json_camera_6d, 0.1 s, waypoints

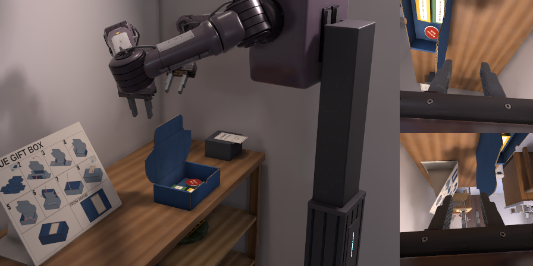R -94 -158 2001, -25 85 -46, 95 11 -31, 40. L -183 -63 1761, 11 78 62, -94 -11 31, 42. Base. Camera 1642, 0 -94 -35
{"right": {"position": [-0.094, -0.158, 2.001], "rotation": [0.213, 0.511, 0.833, 0.945, 0.108, -0.308], "gripper": 0.040}, "left": {"position": [-0.183, -0.063, 1.761], "rotation": [-0.313, 0.618, -0.721, -0.943, -0.112, 0.314], "gripper": 0.042}, "base": [0.000, 0.000, 0.000]}

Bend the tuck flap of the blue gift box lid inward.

{"right": {"position": [-0.092, -0.159, 1.992], "rotation": [0.213, 0.504, 0.837, 0.942, 0.121, -0.313], "gripper": 0.040}, "left": {"position": [-0.183, -0.062, 1.752], "rotation": [-0.309, 0.629, -0.714, -0.944, -0.114, 0.308], "gripper": 0.039}, "base": [-0.047, 0.079, -0.084]}
